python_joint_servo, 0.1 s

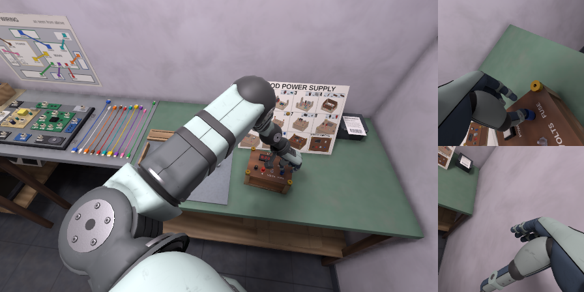R joints 165 -1 -85 100 -79 -37 -11, 329 -455 549, 0 0 -100, 100 0 0, 81, tips 13 -10 103, 18 89 104, 3 90 105, -11 90 102. L joints 104 -1 -13 75 -41 -2 -41, 570 142 107, 0 1 -100, -60 80 1, 9, tips 13 -25 103, 13 -57 106, 5 -36 62, -9 -34 55. Torso joints 837. Base. Head 43 52. Camera 103 50 764, 45 42 -79, 69 -73 0
right.servo_j([2.885, -0.022, -1.484, 1.742, -1.371, -0.646, -0.185])
right.gripper.move(0.081)
right.move_thumb(0.013, -0.010, 0.103)
right.move_index(0.018, 0.089, 0.104)
right.move_middle(0.003, 0.090, 0.105)
right.move_ring(-0.011, 0.090, 0.102)
left.servo_j([1.817, -0.013, -0.233, 1.311, -0.724, -0.034, -0.722])
left.gripper.move(0.009)
left.move_thumb(0.013, -0.025, 0.103)
left.move_index(0.013, -0.057, 0.106)
left.move_middle(0.005, -0.036, 0.062)
left.move_ring(-0.009, -0.034, 0.055)
torso.move(0.837)
base.move(0.000, 0.000, 0.000)
head.move(0.757, 0.906)

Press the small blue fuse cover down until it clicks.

right.servo_j([2.884, -0.022, -1.477, 1.734, -1.370, -0.647, -0.175])
left.servo_j([1.780, -0.003, -0.228, 1.287, -0.722, -0.027, -0.729])
left.gripper.move(0.017)
left.move_thumb(0.012, -0.015, 0.106)
left.move_index(0.013, -0.059, 0.106)
left.move_middle(0.005, -0.037, 0.062)
torso.move(0.836)
